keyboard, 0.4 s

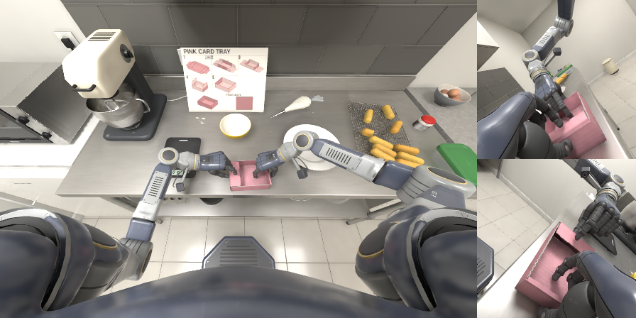R 105 625 309, -3 100 0, -100 -3 -7, 27, tips 22 16 125, 21 76 125, 5 40 63, -10 38 59, -21 38 54. L -32 588 298, 56 83 4, -82 56 -6, 10, tips 21 -27 125, 21 -65 125, 5 -40 64, -9 -38 59, -20 -38 55. Base. Head 0 58. Camera 640, 0 85 53, 100 0 0

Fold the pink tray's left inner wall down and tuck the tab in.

R> z4 thumb 3 0 0 index 2 2 0 L> d6 f6 k2 j18 x3 thumb 0 -2 0
